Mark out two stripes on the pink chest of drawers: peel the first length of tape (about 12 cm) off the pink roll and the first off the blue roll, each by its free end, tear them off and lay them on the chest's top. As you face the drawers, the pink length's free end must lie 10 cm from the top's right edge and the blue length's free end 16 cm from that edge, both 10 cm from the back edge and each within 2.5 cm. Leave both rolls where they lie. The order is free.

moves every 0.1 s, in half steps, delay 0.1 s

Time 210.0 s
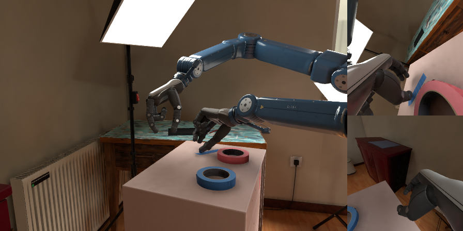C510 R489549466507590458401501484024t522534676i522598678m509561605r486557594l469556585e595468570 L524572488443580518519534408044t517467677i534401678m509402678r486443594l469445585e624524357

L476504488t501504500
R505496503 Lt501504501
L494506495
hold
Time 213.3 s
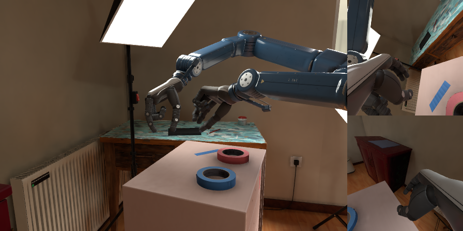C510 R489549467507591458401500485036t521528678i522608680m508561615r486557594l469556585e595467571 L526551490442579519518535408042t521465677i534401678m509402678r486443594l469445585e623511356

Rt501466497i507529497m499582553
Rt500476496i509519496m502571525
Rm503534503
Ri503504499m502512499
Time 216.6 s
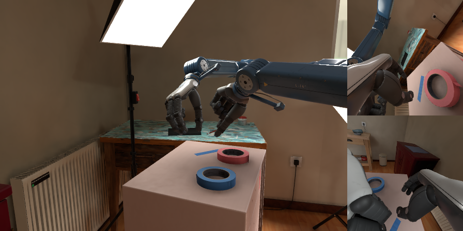C510 R516551471520593468425494434050t521531677i533602678m509602678r486557594l469556585e606503587 L543553474458586529471517406028t521468677i522398678m508438605r486443594l469445585e626510344

R550500508501472502500t499500500i500498500m500498500r499500500l501500500 L530500473488524495500r500500499l501500499e498492509
R552500508502472501500t500503500m500496500r500500501 L530500473488526495500t501488498i501513498m500500497r500500496l501500497e494502516
R552502506502472501500t499500501i500497501m500498501r500500501 L530500475488526495500t500499500i499501500m500500501r500500499l501500500e496504516
R550504506502470499500t501507499i500498499m500497499r500500499l500500499e498496499 L530504473488526495500t500495499i500506499m501500500l501500500e494494516
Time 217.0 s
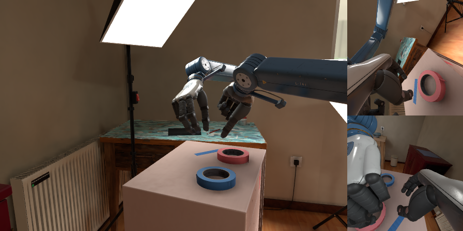C510 R526552473524593473439493421046t521533676i533601678m509599677r486557594l470556584e608511589 L549554469464589530455511411018t522462676i522406677m509438603r486443592l470444583e626509344

R548498507500470500500t501519496i499492498m500491497r500500496l500500496e500494500 L530500475489524497500t499505501i499495501m500500502r500500502l500500502e493474512
R552502508502472501500t500500501i500499500m501500500r500499500l500499500e498496499 L532500474489524497500e494470516
R552504508502472501500t500503499i500497500m500498500r500500499l501500500e500506500 L531502472488524495500e492480517
R552506506502472501500t499490502i501503501m500505502r500500502l500500502e497502497 L531504472488526495500e495492520
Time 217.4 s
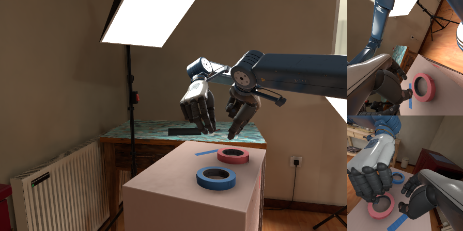C510 R535552475527594479456492411032t522542675i533596677m509595677r486556592l470555583e609514589 L555554463470591529441506420023t521465676i522403678m509438605r486443594l469445585e626504344

R552512506502472499500l500500501e500506500 L533514470488526495500e494502516
R554524507502472499500e502508501 L535524469489524497500e493506510
R554528507502474499500e502512499 L535530469489522497500e498510507
R547528505502478501500e504514501 L534528473491520496500e498510507
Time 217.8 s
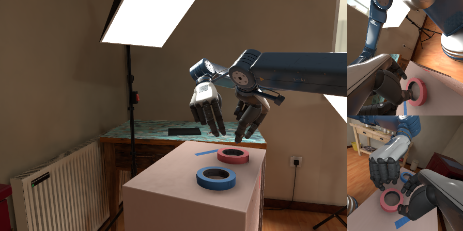C510 R545556476529595485474492404041t521536676i534598678m509598678r486557593l469555584e610520589 L561558457477593527428502431024t521465677i522402678m509438605r486443594l469445585e626504344

R539524505502482501500e505506503 L529524477493516496500
R533520505502486499500 L522520483493512498500
R521512502499490498500 L515512487495508497500
R513504500
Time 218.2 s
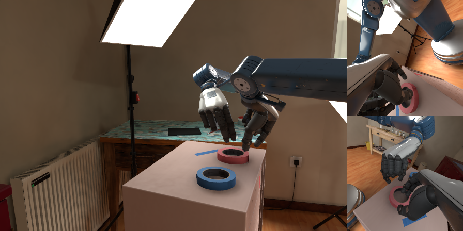C510 R552561477529595489485493401041t521535676i534598678m509598678r486557593l469555584e612524590 L566563453481595525421500439024t521465677i522402678m509438605r486443594l469445585e627506343

hold
hold
hold
hold
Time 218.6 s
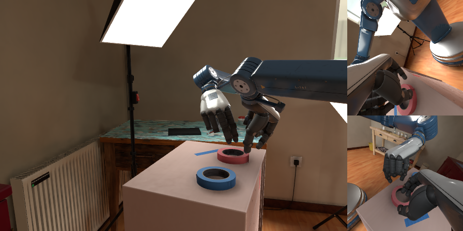C510 R553562478530595489487493401041t521535676i534598678m509598678r486557593l469555584e612524590 L567564452482595525420501439024t521465677i522402678m509438605r486443594l469445585e626506343

hold
R502498501
hold
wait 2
R504508499 L503512495501498502500
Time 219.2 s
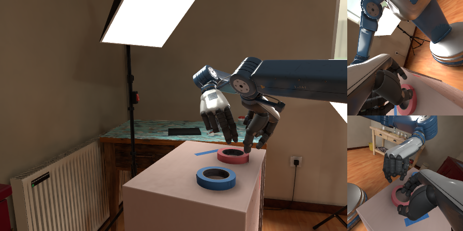C510 R553562478530595489487493401041t521535676i534598678m509598678r486557593l469555584e612524590 L567564452482595525420501439024t521465677i522402678m509438605r486443594l469445585e626506343

R504518499 L504526491
R506526498500498500500 L504536491500498500500
R504526499t500502500m500499500 L503534495500498500500e501518502
R504526499501498502500t500505500i500496500m500495500 L501530498
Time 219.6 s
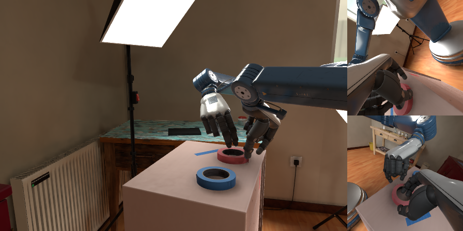C510 R553567477530595489488493401041t521536676i534598678m509598678r486557593l469555584e612524590 L567570451481595524421500438024t521465677i522402678m509438605r486443594l469445585e627509342

R506526498i500493500 L502522499
R506522498t500504500i500496500m500495500 L504512499
R504516499t500503500i500496500m500495500
R504508499500500500500t500503500i500497500
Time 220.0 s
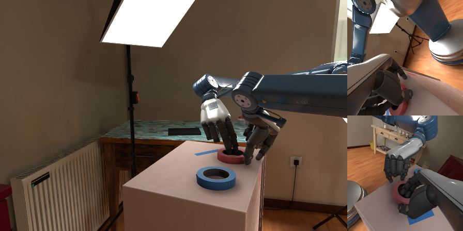C510 R553572477530595490488493401030t521541676i534592678m509591678r486557593l469555584e612525590 L567573451481595524422500438024t521465677i522402678m509438605r486443594l469445585e627511342

Rt500503499i500499500m500499499
Rt501513497i499494499m500495498r500501497l501501498 L502498499
Rt500501500i500498500m500498500r500500501l501500500
Rt500500501i500497500m500497501r500500501
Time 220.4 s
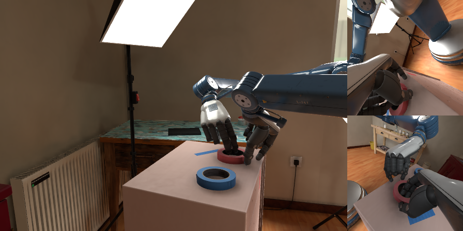C510 R553572477530595490488493401019t522548675i533588677m509588677r486557592l470556583e612525590 L567573451481595524421500438024t521465677i522402678m509438605r486443594l469445585e627511342

Rt500501500m500499500r500500501
Rt502515496i499494498m500494497r500501497l500501497
Rt503526491i498489496m499489495r500500496l501500496
Rt503526490i498488495m499489494r500500496l501501496
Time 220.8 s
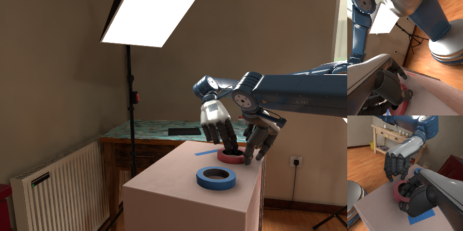C510 R553572477530595490488493401016t522550675i533586677m509586677r486557591l470556582e612525590 L567573451481595524421500438024t521465677i522402678m509438605r486443594l469445585e627511342

Rt503526490i498486495m499487494r500500496l501501496
Ri498486496r500500496
Rr500501496l500501497
Rm499487495r500501496l500501497
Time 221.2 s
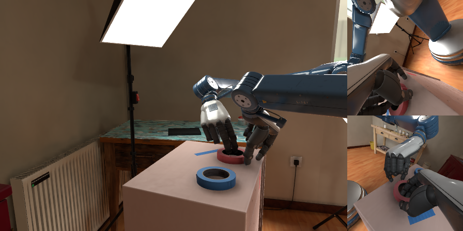C510 R553572477530595490488493401015t522550675i533586677m509586676r486557586l470557577e612525590 L567573451481595524421500438024t521465677i522402678m509438605r486443594l469445585e627511342

Rr499501496l500501497
hold
Rt502526490r499501497l500501497
hold
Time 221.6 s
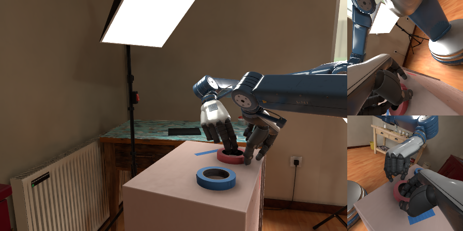C510 R553572477530595490488493401015t522550675i533586677m508585677r486558582l469558574e612525590 L567573451481595524421500438024t521465677i522402678m509438605r486443594l469445585e627511342

L502498499
Rr500502498
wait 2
L496498501500502500500
L491498505
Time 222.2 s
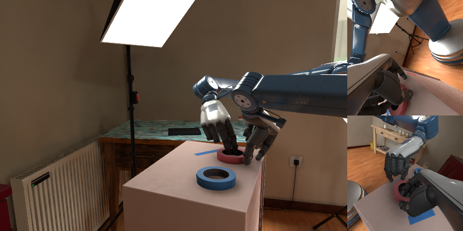C510 R553572477530595490488493401015t521550675i533586677m508586677r486560580l469559572e612525590 L567574451481595524421500438024t521465677i522402678m509438605r486443594l469445585e627511342

L490498507500502500500
L496498509
L505496509
L512496507
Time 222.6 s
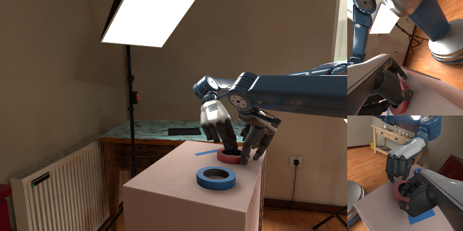C510 R553572477530595490488493401015t521550675i533586677m508586677r486560579l469559572e612525590 L564574453482595525421501439024t521465677i522402678m509438605r486443594l469445585e626512345

hold
hold
L502498499
Lt501497500i500502500
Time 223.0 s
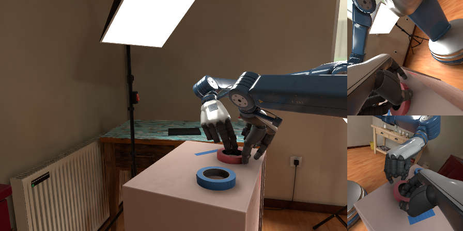C510 R553572477530595490488493401015t521550675i533586677m508585677r486560579l469559572e612525590 L566574453481595524421500439024t521465677i522402678m509438605r486443594l469445585e626511345

Lt501494500i500506500
hold
Lt500495500i500506500
Lt500496500i500506500
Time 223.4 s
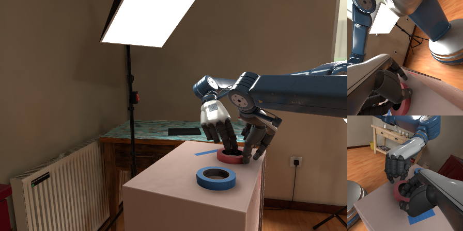C510 R553572477530595490488493401015t521550675i533586677m508585677r486560579l469559572e612525590 L566574454481595525421500439015t522459677i522408678m509438605r486443594l469445585e626512345

Li500506500
Lt499496500i500506500
Lt499496500i500506500
Lt500496500i501506500
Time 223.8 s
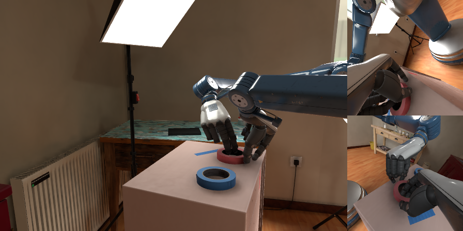C510 R553572477530595490488493401015t521550675i533586677m508585677r486560579l469559572e612525590 L566574454481595525421500439007t521455677i522415679m509438605r486443594l469445585e626512345

Lt500496500i501507500
Rt502525491m500488495r500501500 Lt500496500i501507500
Lt500496500i501507500
Lt500495500
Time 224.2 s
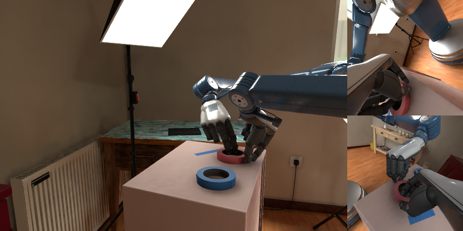C510 R553572477530595490488493401015t521550675i533586677m509585677r486561580l469559572e612525590 L566574454481595525421500439000t521450677i523423679m509438605r486443594l469445585e626512345

Lt500495500
Lt500495500
Lt500495500
Lt500497500
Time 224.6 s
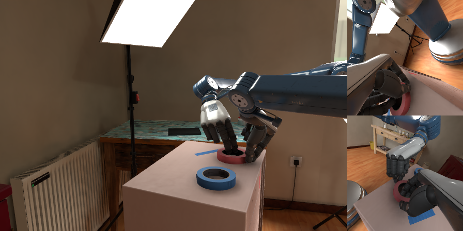C510 R553572477530595490488493401015t521550675i533586677m509585677r486561580l469559572e612525590 L566574454481595525421500439000t522445677i524426679m509438605r486443594l469445585e626512345

Lt501490496i502514495m500500498r500500498l501500498
Lt502479491i505527489m500500495r500500496l501500496
Lt503469486i506535483r500500496
Li506532485m500500495r500500496l501499496
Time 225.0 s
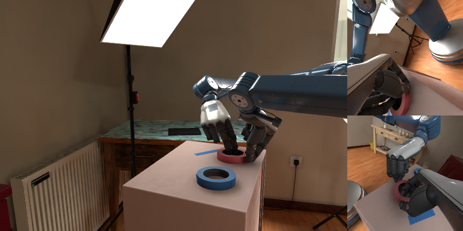C510 R553572477530595490488493401015t521550675i533585677m509585677r486561580l469559572e612525590 L566574454482595525421500439000t522444676i524429678m509438601r486443590l470444582e626512345

Lm500500496r500500496l501499496
Lm500500496r500499496
L509496502500498500500m500500496r500499496l501499497
L523496508500490500500m501500496r500499496l500499497e503494489
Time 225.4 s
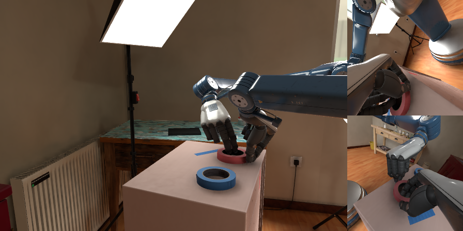C510 R553572477530595490488493401015t521550675i533585677m509586677r486561580l469559572e612525590 L566574454482595525421500439000t522444676i524429678m509438596r486443586l470443577e626512345

L540498517500482500500m501500496r500499496l500499497e506490477
Re493490498 L553498526501476502500m500500496r500499496l500499497
L558496535501472502500
Rm499485494 L560496547502470499500m500499497r499498498l500499498
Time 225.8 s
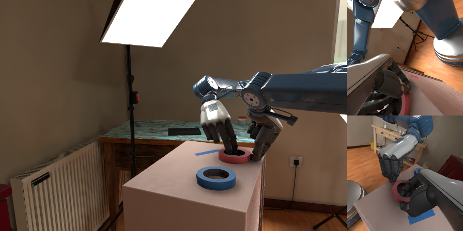C510 R553572477530595490488493401014t519550675i533584677m509586677r486561580l469559572e612525590 L574573458477595520432499427000t522444676i524429678m509438591r486442581l469442574e628507338

L555500555502470499500e501498498
Re496492499 L546496564502472501500m500498498r499498499l500499499e497510511
Re496490499 L537496570502472501500e491516526
Re496488499 L526496576502472501500e486524537
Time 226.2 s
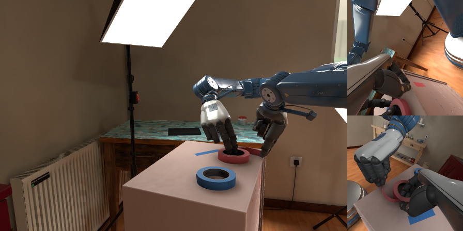C510 R553572477530595490488493401014t520549675i533584677m510586677r486561580l469559572e612525590 L583574471474595515448499414000t522444676i524429678m509436589r485440580l469440572e628506340

L515496575502474501500
L506498571502478501500
L501498554509484504500e491526532
L505498526521492507500e508576485
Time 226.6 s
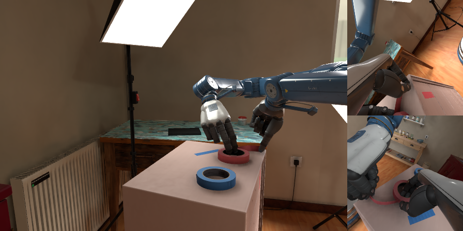C510 R553572477530595490488493401014t520549675i533584677m510586677r486561580l469559572e612524590 L585574485472595512463500407000t522444676i524429678m509436589r485440580l469440572e625507348

L508500498534496511500e525596443
Rt504526491m498487494 L509500487539500514500e536598429
L509502487539500514500
L510504493539500514500
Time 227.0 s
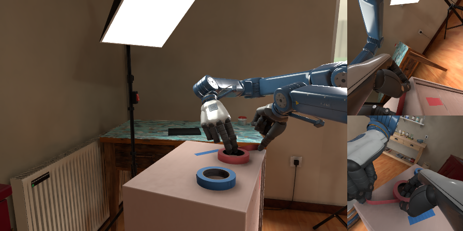C510 R553572477530595490488493401014t520549675i533584677m508586677r486561580l469559572e612525590 L586573485465587533463520409000t522444676i524429678m509436589r485440580l469440572e631525336

L509506495534500511500
hold
Lt506473489r500499499
hold
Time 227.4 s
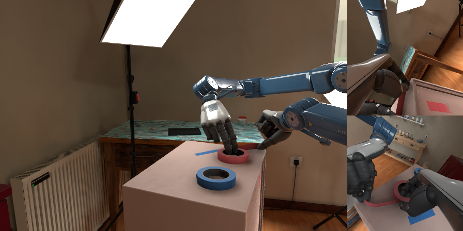C510 R553572477530595490488493401014t521549675i533585677m508586677r486561580l469559572e612525590 L586574485461580546462531413000t515441674i525433676m509436589r485440580l469440572e636537330

Lt510472489i505528486
Lt510471488
Li505529485
hold
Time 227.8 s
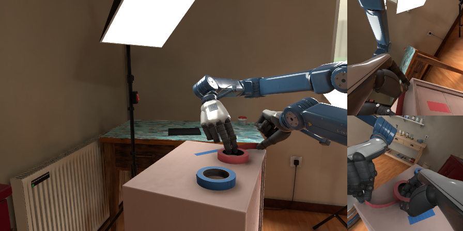C510 R553572477530595490488493401014t521549675i533585677m508585677r486561580l469559572e612524590 L586574485461580546462531413000t513441675i525433677m509436589r486439579l469440572e637537331

Li505528485
Lt510478491i505522489m500499497r500498497l500499498
Lt509485495i503514494m500499496r500499497
Lt508493498i503507498r500499497l499499497
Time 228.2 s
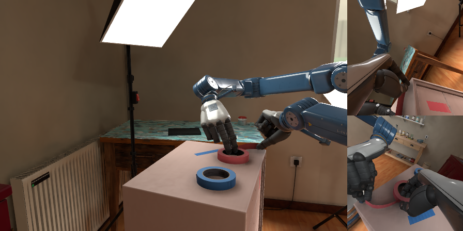C510 R553572477530595490488493401014t521549675i533585677m508586677r486561580l469559572e612524590 L586574485461580546462531413000t513441674i525433677m509435586r486438577l468439571e637537331

Lt507501500i501499500m500499498r500498498l499499498
Lt504502500i497498500m500501504r500500502l501501502
Lm500502507r500502505l502503505
Lt504499499i500496501m500502508r500503507l502503506
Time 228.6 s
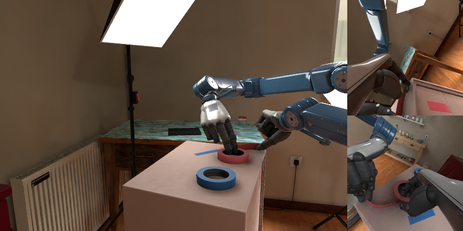C510 R553572477530595490488493401014t521549675i533584677m508585677r486561580l469559572e612524590 L586574485461580546462531413000t515446675i527434676m509436588r486439579l468440571e637537330

Lm500501506r500502505l501502505
Li501495501m500501504l501501502
L502496499495498497500t504501500i500492502m500501504r500501503l501500502
L500492500486496496500t504508501i499482504m500501507l501501505
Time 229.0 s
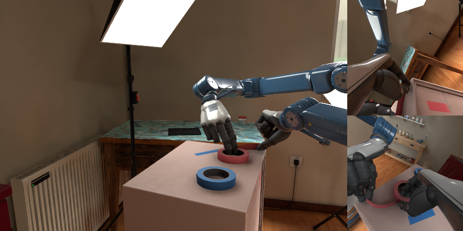C510 R553572477530595490488493401014t521549675i533585677m508585677r486561580l469559572e612524590 L586574485461581545463531412000t515447675i528434676m509438595r486441584l469443576e636536331

L501490502475494493500t504513501i499477503m500500509r500504506
L501490504470492490500t502512501i498475504m500500508r500503505l500501503e462404540
L501494504468490489500t502508501i498480501r500502505l500500502
L499494504466490489500t503504501i498493499l500500502
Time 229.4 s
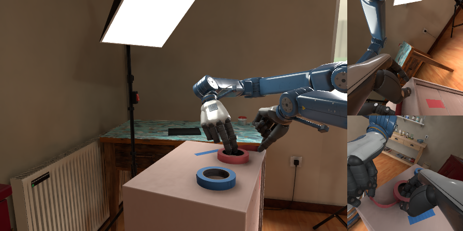C510 R553572477530595490488493401014t521549675i533585677m508585677r486561580l469559572e612524590 L586573485465590527469516406015t518459676i525408681m509438605r486444591l469444581e629519337

L501496504469492488500t504501501i498501498r500499502l500500502
L502496506474492491500t503499501i498504498r499499502l501500502
L501498504484494494500t500501500i498499499
L502496501t500505500i499494500l501501502
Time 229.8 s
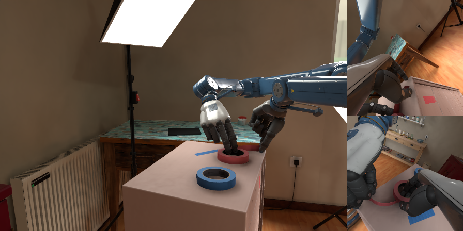C510 R553572477530595490488493401014t521549676i533585677m508585677r486561580l469559572e612524590 L586574485471595508475501403015t522460677i523408679m509438605r486444593l470444583e625507347

Lt499507500i499492500r500499501
Lt500505500
Lt500502500
Li499499500
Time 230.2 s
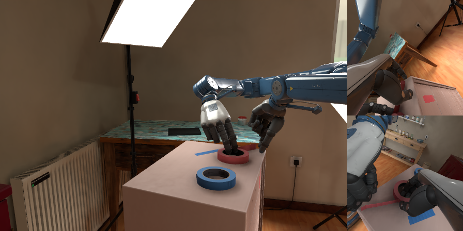C510 R553572477530595490488493401014t521549676i533585677m508585677r486561580l469559572e612524590 L586574485471595508475500403025t521466676i522401679m509438605r486443594l470445585e625507347

hold
hold
L503498510500490500500e497512511
L503498518500480500500e496522516
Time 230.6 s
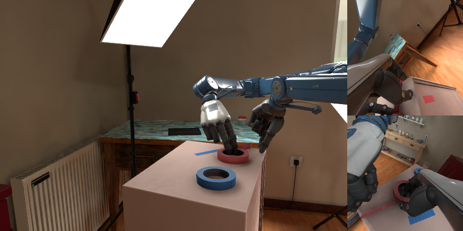C510 R553572477530595490488493401014t521549676i533585677m508585677r486561580l469559572e612525590 L585574485471595507477500403026t521466676i522401679m509438605r486443594l470445585e625507348

L503498526501472502500t500499500e494514523
L502496529501468502500e493516527
L501498527501466502500e492524531
L498498523501466502500e493524533
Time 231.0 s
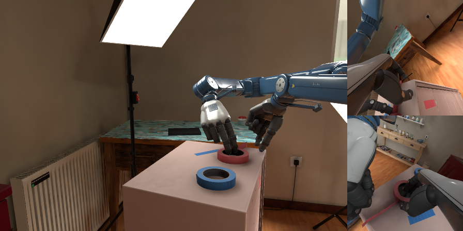C510 R553572477530595490488493401014t521549676i533585677m508585677r486561580l469559572e612524590 L585574490470595501498500400025t521465676i522401679m509438605r486443594l470445585e624511353

L493498519501466502500e493508533
L493496519501468502500
L494498514501470502500
L494498508499474502500
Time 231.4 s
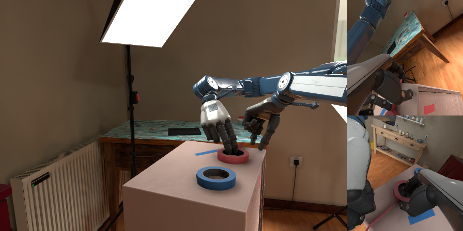C510 R553572477530595490488493401014t521549676i533585677m508585677r486561580l469559572e612524590 L583573494471595494521500402025t521465676i522401679m509438605r486443594l470445585e622512358

L495498504499476502500
L494498502501478502500
L494498500501478502500
L494498500501478502500
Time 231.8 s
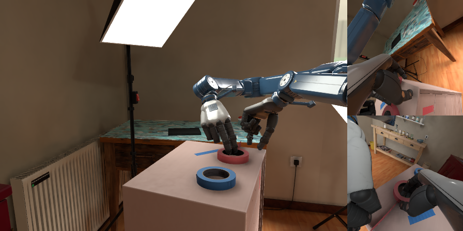C510 R553572477530595490488493401014t521549676i533585677m508585677r486561580l469559572e612524590 L581574494472595489537500407025t521465676i522401679m509438605r486443594l470445585e622512361

L496498499498480501500
L496498499498484501500
L498496499499490502500
L500498500
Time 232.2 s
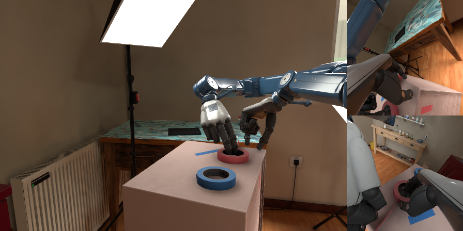C510 R553572477530595490488493401014t521549676i533585677m508585677r486561580l469559572e612524590 L580573494473595486547500412025t521465676i522401679m509438605r486443594l470445585e621512364

hold
hold
L502496499500500500500
hold
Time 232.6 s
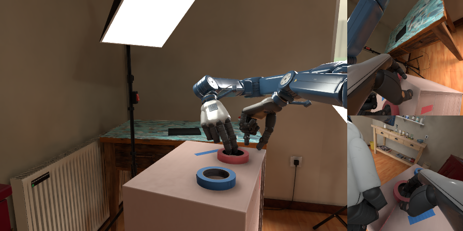C510 R553572477530595490488493401014t521549676i533585677m508585677r486561580l469559572e612524590 L580574494473595485548500412025t521465676i522401679m509438605r486443594l470445585e621512365

hold
L504498499
hold
hold
